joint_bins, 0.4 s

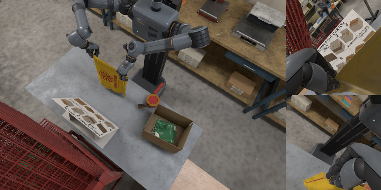R joints 77 72 -59 109 124 -106 -112, 479 -211 344, 20 1 -98, -97 15 -20, 0, tips 10 41 123, 23 44 123, 6 54 127, -13 49 122. L joints 134 64 -126 142 60 -57 103, 484 69 344, 8 12 -99, -99 12 -7, 0, tips 16 -40 124, 24 -50 125, 6 -48 125, -13 -48 121. Torso joints 737. Base. Camera 907 447 1299, -37 -19 -91, -58 81 7

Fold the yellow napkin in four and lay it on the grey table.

123 121 124 123 119 131 125 0 128 128 128 128 128 128 128 128 128 128 128 128 113 126 125 122 109 134 138 0 128 128 128 128 128 128 128 128 128 128 128 128 128 128 128 128
